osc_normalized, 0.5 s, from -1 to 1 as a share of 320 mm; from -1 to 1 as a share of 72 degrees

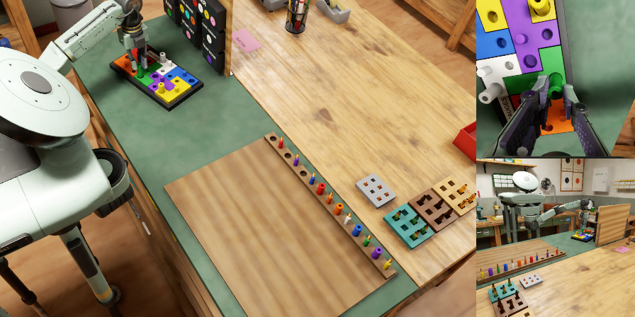R 522 438 990, 0 0 -100, -100 -10 0, 18. Base. Camera 130 -726 2079, 35 48 -81, 84 -54 4

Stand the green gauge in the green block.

[-0.001, 0.001, -0.027, 0.000, 0.000, 0.000, 0.83, 0.000, 0.000, 0.000]
